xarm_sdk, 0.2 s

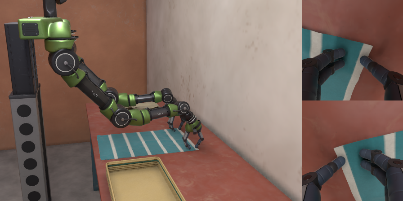R 735 -136 817, 1 1 -100, -99 17 0, 26, tips 0 -22 145, 12 21 146, -12 21 146. L 734 142 817, 1 -1 -100, 98 18 0, 26, tips 0 22 145, 12 -21 146, -12 -21 147. Base. Camera 125 -1623 1539, 23 93 -28, 97 -24 0
right.set_servo_cartesian([734.8, -136.4, 817.1, -179.8, 0.8, -99.9])
right.set_gripper_position(172)
right.move_thumb(0.0, -21.7, 145.2)
right.move_index(11.5, 20.6, 146.1)
right.move_middle(-11.5, 21.2, 146.5)
left.set_servo_cartesian([734.4, 141.7, 817.4, 179.9, 0.9, 100.2])
left.set_gripper_position(174)
left.move_thumb(0.0, 21.7, 145.4)
left.move_index(11.5, -21.3, 146.2)
left.move_middle(-11.5, -21.2, 146.8)
base.move(0.0, 0.0, 0.0)

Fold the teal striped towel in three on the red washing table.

right.set_servo_cartesian([733.9, -136.5, 814.2, -180.0, 0.8, -99.9])
right.set_gripper_position(167)
right.move_thumb(0.0, -18.9, 144.4)
right.move_index(11.5, 19.1, 146.3)
right.move_middle(-11.5, 18.7, 146.0)
left.set_servo_cartesian([733.5, 141.7, 815.2, 180.0, 0.9, 100.2])
left.set_gripper_position(151)
left.move_thumb(0.0, 18.7, 144.4)
left.move_index(11.5, -18.8, 146.1)
left.move_middle(-11.5, -17.7, 145.8)
base.move(0.2, 0.0, 0.0)
